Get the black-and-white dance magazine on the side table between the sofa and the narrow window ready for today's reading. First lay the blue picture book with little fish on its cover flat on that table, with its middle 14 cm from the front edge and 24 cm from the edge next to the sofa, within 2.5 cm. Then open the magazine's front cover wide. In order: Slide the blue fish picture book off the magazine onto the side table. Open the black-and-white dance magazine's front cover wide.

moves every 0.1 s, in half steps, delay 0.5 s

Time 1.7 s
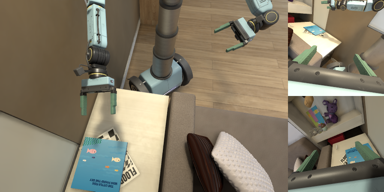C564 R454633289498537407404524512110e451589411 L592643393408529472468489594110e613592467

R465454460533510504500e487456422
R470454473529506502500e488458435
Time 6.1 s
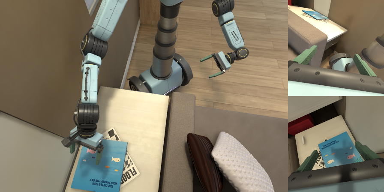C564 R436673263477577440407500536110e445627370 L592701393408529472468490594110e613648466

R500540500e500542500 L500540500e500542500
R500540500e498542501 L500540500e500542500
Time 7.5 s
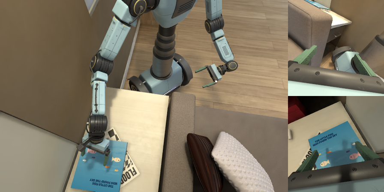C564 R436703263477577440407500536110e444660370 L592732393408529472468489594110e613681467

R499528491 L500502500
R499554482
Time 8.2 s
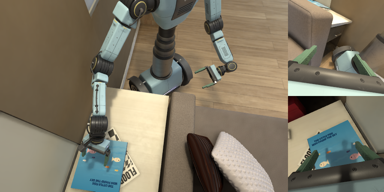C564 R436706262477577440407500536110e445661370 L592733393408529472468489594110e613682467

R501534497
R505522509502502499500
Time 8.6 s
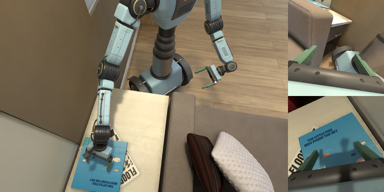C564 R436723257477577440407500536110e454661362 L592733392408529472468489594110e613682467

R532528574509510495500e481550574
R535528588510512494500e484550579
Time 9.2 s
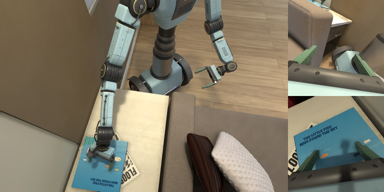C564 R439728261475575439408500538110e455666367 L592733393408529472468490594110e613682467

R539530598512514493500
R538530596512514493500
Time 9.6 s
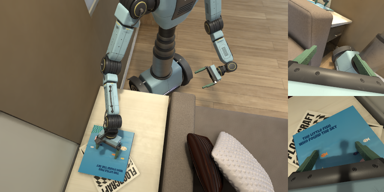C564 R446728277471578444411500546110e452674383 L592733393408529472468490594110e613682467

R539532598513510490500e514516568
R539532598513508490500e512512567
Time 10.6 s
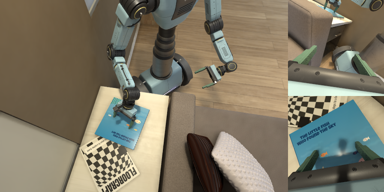C564 R464729319468584456420501560110e455681413 L592733393408529472468490594110e613682467

hold
R503522517
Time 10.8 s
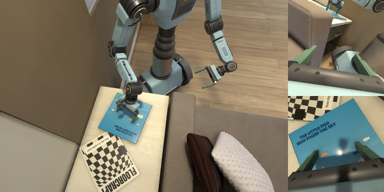C564 R467729328468585458422501562110e456681420 L592733393408529472468490594110e613682467

hold
R502518515504504495500
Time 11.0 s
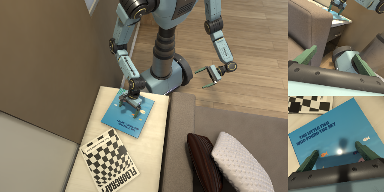C564 R471730337468586461423501564110e459681427 L592733393408529472468490594110e613682467

R501496509499518491500
R497472499494536485495 L500500500
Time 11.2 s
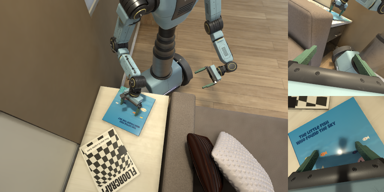C564 R472730338469587461423501564110e459681428 L592733393408529472468490594110e613682467

R479456473482558481500
R460458456473574478494
R449468449471582478500e569522460
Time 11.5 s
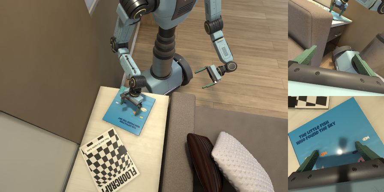C564 R472730338468587461423501564110e459681428 L592733393408529472468489594110e613682467

R447474450472582479493
R449476449472582479500
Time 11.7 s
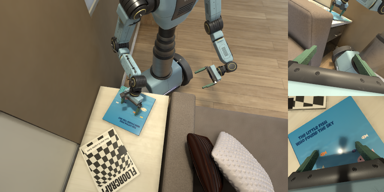C564 R472727338468587464432505573105e462682428 L592733392408529472468489594110e613682467

R446478448471582478495
R446480448471582478500
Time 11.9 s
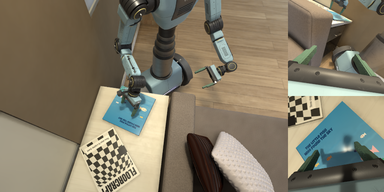C564 R468723334466587464454518587099e468685425 L592733393408529472468489594110e613682467

R449482449469582479496
R448486447467582480500
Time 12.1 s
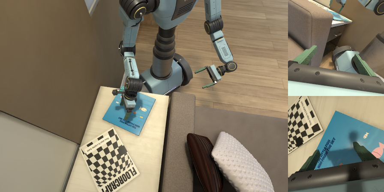C564 R464721330463586466477527593093e472686423 L592733393408529472468489594110e613682467

R448490447465580479500
R448496447462578478500
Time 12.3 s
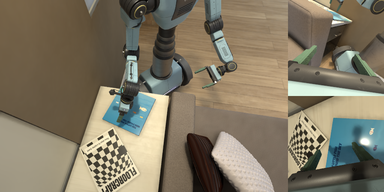C564 R457718323460586469516540590087e481688412 L592733393408529472468489594110e613682467

R448504447458578480497
R448510447457578481500
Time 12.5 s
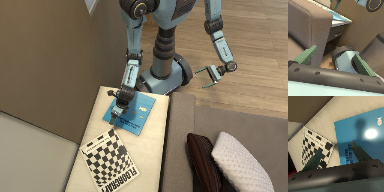C564 R451716317459587472546546576083e486688404 L592733393408529472468489594110e613682467

R447514445455576482500
R447516445453574483500
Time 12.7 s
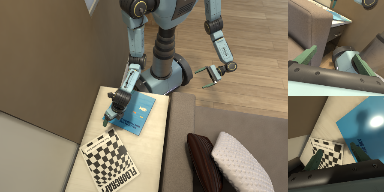C564 R447715313458587474565549558083e488687399 L592733393408529472468489594110e613682467

R448518447451574484500
R448518447451574484500
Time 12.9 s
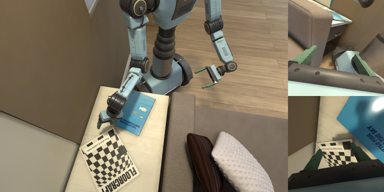C564 R440715306457586473585549521080e492684387 L592733393408529472468489594110e613682467

R446518448451574484500
R447524450453576483500
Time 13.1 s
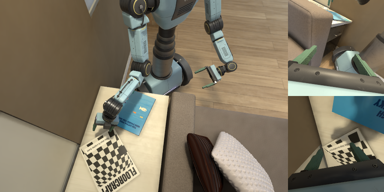C564 R436716301456585472589545497080e493683384 L592733393408529472468489594110e613682467

R454530457456572484500
R472536472463554489500
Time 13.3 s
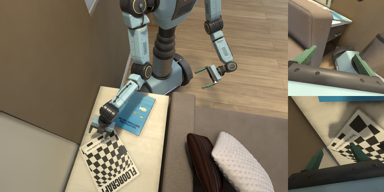C564 R429719294453583470585532457080e494678374 L592733393408529472468489594110e613682467

R487540489475534494500
R495538499489516497500
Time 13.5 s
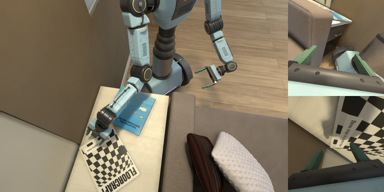C564 R424721288450581469570517431080e493674367 L592733393408529472468489594110e613682467

R497528502
R499516503
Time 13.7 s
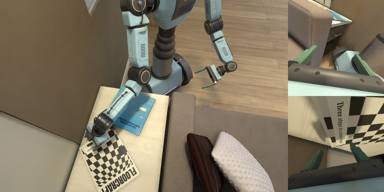C564 R419724283447579470549500413080e490670361 L592733393408529472468489594110e613682467

R501512502500500500500
hold
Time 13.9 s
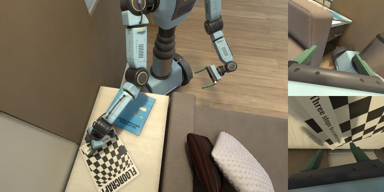C564 R418728282445578470539492408080e488669360 L592733393408529472468489594110e613682467

hold
R507508496
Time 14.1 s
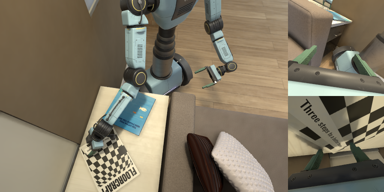C564 R417731282445578470535489407080e486668359 L592733393408529472468489594110e613682467

R512506488
R516506484
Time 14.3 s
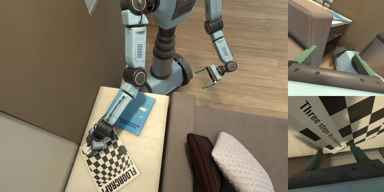C564 R417731282444577470535489407080e486668359 L592733393408529472468489594110e613682467

R515504482
R513496483495500496500
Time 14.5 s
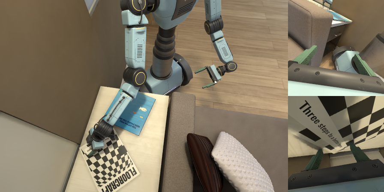C564 R417731282444577470535490407080e486668359 L592733393408529472468489594110e613682467

R513488486490500492500
R511478487474498483500
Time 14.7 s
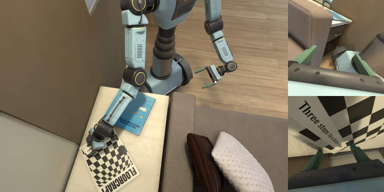C564 R417731281443577471534490407081e486668359 L592733393408529472468490594110e613682467

R508468490459498473500
R504464495452500470500
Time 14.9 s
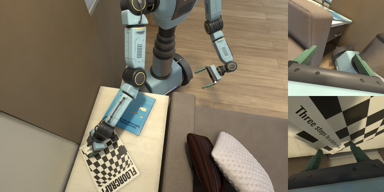C564 R419731279444577471534490407080e485667357 L592733393408529472468490594110e613682467

R505460497450500469500
R504460500451500471500
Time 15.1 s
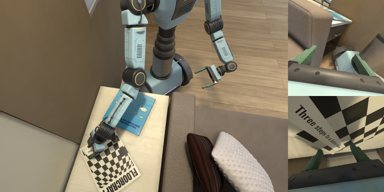C564 R420730278446578469534487407080e486667357 L592733393408529472468489594110e613682467

R506456503454498473500
R512458505463482480500
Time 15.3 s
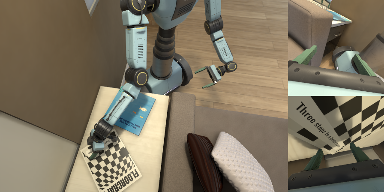C564 R421728277451578461533475409080e488667358 L592733393408529472468489594110e613682467

R519460505472466491500
R529460506484452505500
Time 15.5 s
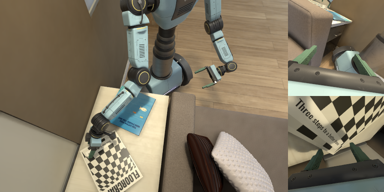C564 R421724277460575447529455415080e491670361 L592733393408529472468489594110e613682467

R536462507496444516500e459518538
R541464511502440524500
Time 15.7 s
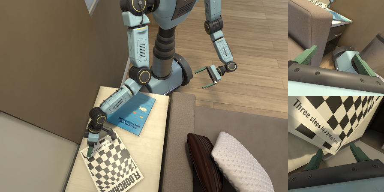C564 R422718277469566432522435427080e492674367 L592733393408529472468489594110e613682467

R543466514505440529500
R546468519508440533500
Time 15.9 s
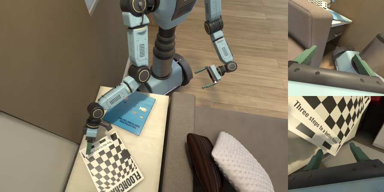C564 R423715278477561424525428435080e491676370 L592733393408529472468489594110e613682467

R548470523510440533491
R545474529510440533500
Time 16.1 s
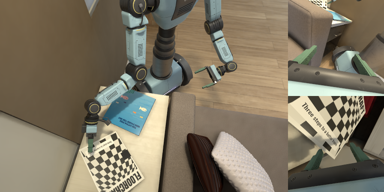C564 R426711279490557418539427444080e487679375 L592733393408529472468489594110e613682467

R542478533511440535484
R539482535511440535500
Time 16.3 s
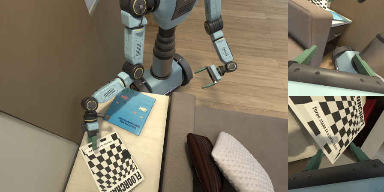C564 R431707280502558418558433454080e482680378 L592733393408529472468489594110e613682467

R537484536512442537487e456492512
R534488538514444536500
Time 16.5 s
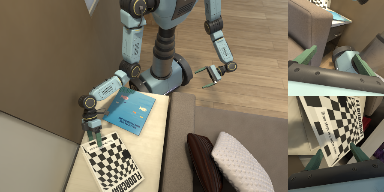C564 R436703283513561422575442467080e477681382 L592733393408529472468489594110e613682467

R535490535513444534489
R532492535512448532500
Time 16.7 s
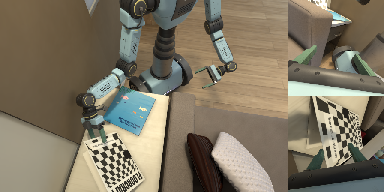C564 R440701286521566428587454483064e472681384 L592733393408529472468489594110e613682467

R530494531509452532493
R527496526509460527500
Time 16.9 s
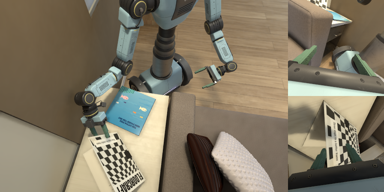C564 R446698291527574439595471506044e464681387 L592733393408529472468489594110e613682467

R522498517508470521474
R512500509504484511500
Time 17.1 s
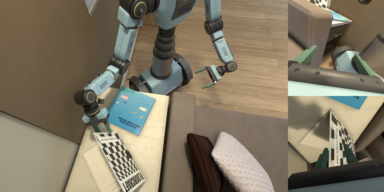C564 R449697295528581448595483525033e460679388 L592733393408529472468489594110e613682467

hold
hold
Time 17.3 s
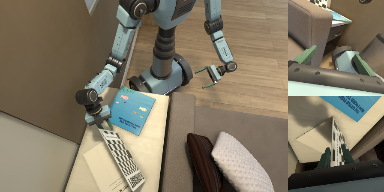C564 R452696298527585455592490538027e458679389 L592733393408529472468489594110e613682467

hold
hold
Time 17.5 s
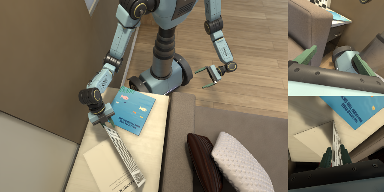C564 R455696300525589461586498550019e454677389 L592733393408529472468489594110e613682467

hold
R477500509500490500500
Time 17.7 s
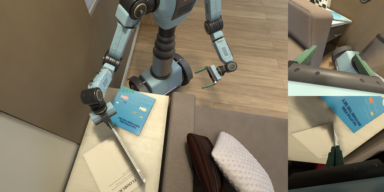C564 R456696301524590463584500554001e453677389 L592733393408529472468489594110e613682467

R457500518500480500500
R444500523498474501500
R445500525498474501500
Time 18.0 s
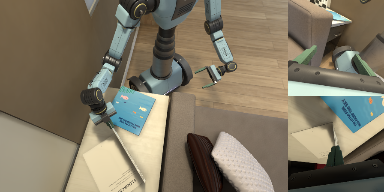C564 R456696301524590463584500554000e453676389 L592733393408529472468489594110e613682467

R449500523498476501500
R456500519498480501500
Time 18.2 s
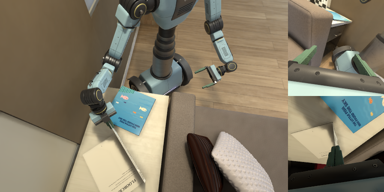C564 R454696301525590464582500557000e451676389 L592733393408529472468489594110e613682467

R474500511498488501500
R490500503
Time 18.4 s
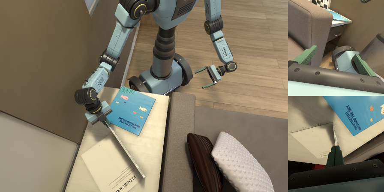C564 R449696304529590467576499565000e447674390 L592733393408529472468489594110e613682467

hold
hold
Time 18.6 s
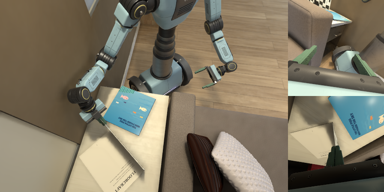C564 R443696307532590470570499572000e443672391 L592733393408529472468489594110e613682467

R500500500500500500514
hold
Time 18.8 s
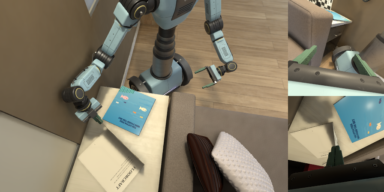C564 R440696308534590471566500575000e441670392 L592733393408529472468489594110e613682467

hold
hold
R500502500500500500512
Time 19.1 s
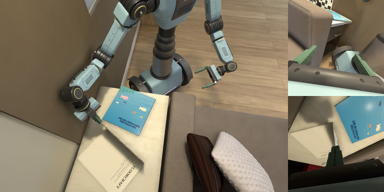C564 R439696308533590471566500575000e441670392 L592733393408529472468489594110e613682467

R501502502500504500500
R504504507499508498514
